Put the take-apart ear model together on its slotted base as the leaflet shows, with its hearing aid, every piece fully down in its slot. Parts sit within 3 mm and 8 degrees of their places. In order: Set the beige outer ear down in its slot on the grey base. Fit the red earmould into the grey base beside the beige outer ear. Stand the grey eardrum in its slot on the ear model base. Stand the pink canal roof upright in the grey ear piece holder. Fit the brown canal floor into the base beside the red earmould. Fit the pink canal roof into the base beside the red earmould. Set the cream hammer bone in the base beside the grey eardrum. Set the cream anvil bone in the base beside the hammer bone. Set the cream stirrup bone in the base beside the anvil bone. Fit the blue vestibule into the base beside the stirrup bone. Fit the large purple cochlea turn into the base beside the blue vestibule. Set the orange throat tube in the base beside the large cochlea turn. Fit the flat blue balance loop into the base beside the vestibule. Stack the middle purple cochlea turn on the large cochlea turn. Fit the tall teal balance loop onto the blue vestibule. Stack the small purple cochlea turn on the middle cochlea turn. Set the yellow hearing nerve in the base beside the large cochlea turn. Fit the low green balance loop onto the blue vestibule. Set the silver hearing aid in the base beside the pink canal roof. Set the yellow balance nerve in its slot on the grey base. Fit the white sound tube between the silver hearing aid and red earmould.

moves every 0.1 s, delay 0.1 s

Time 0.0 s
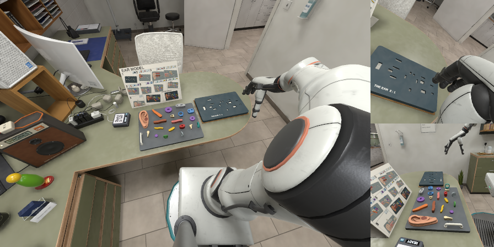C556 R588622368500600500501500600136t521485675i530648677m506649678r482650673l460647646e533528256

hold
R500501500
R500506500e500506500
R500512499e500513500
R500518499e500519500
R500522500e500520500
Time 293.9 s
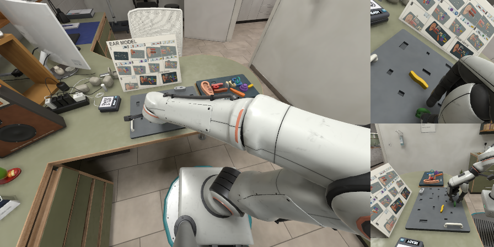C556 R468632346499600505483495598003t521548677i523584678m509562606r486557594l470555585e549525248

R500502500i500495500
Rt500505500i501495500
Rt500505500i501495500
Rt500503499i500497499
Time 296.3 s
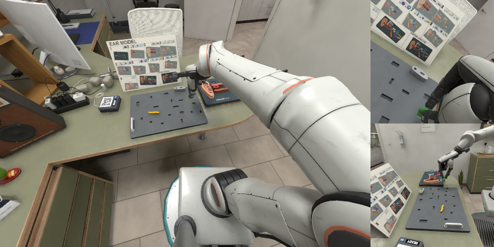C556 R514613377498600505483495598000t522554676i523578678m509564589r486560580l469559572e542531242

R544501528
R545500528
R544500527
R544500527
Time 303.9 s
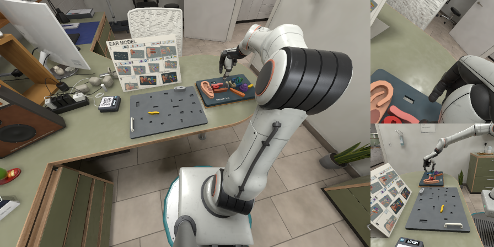C556 R556621425500600503482497598023t521536676i521598678m509562605r486557594l470556584e545535292

R446499492
R446498492499499501500
R446498492499498501500
R446499492
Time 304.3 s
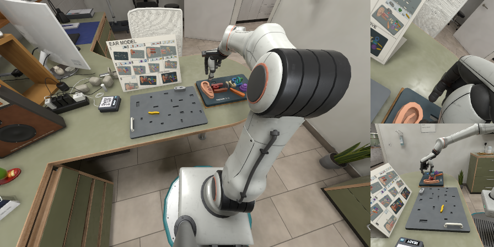C556 R532621422500600502481498598023t521536676i521598678m509562605r486557594l470556584e540533288

R447499493499499500500
R446500493499499500500
R446502492
R448506492499499501500
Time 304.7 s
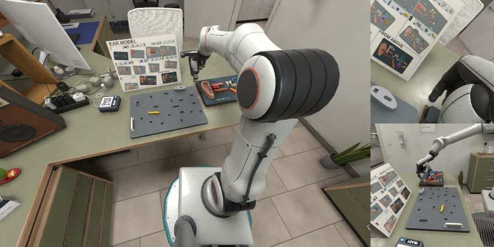C556 R508621419500600501480499598023t521536676i521598678m509562605r486557594l470556584e535533287

R454514493
R463520495500499501500
R475522496500499501500
R487520497
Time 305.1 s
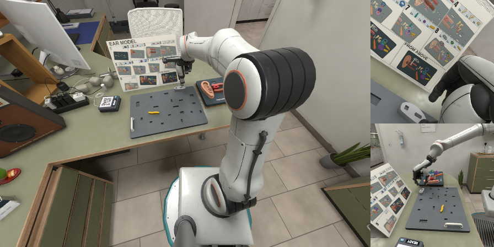C556 R492629417500600500479501598023t521536676i521598678m509562605r486557594l470556584e530535290

R495516498
R499510499
R501504499
hold
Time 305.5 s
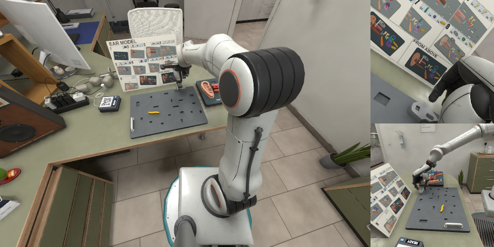C556 R490635417500600499478501598023t521536676i521598678m509562605r486557594l470556584e530535292

hold
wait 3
R502499499
hold
hold
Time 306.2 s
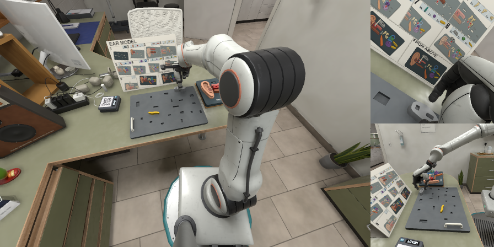C556 R491634417500600500478500598023t521536676i521598678m509562605r486557594l470556584e530535292

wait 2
R501501499500499500500
R500507500
R500512500500499500500
R500512500
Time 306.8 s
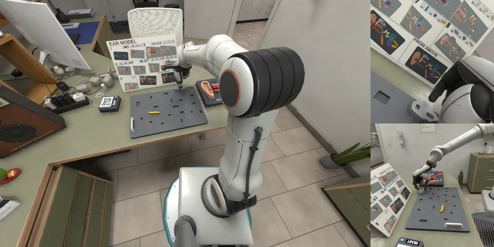C556 R490637417500600499477501597023t521536676i521598678m509562605r486557594l470556584e529536293

R501508500t500502500i500497500
R501505499t500504500i500495500
Ri500495500
R500500499t500503500i500494500
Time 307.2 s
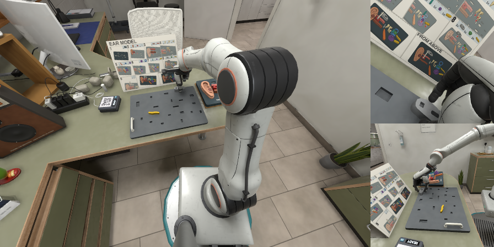C556 R491640417500600499477501597017t521539676i522594678m509562605r486557594l470556584e529536294

Rt500503500i500494500
Rt500503501i500494500
Rt500503500i500499499
Rt501504499i501493498m500500499r500500499
